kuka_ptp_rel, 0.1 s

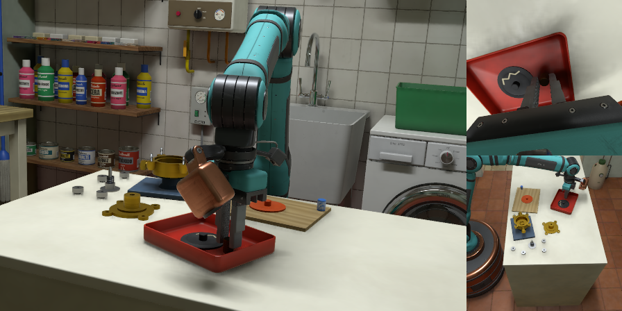R joints -23 17 90 0 72 36, 757 298 30, 0 0 -100, 22 98 0, 20. Camera 1495 763 351, -83 -52 -21, -54 84 6

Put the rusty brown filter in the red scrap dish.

GRIP(32.8)
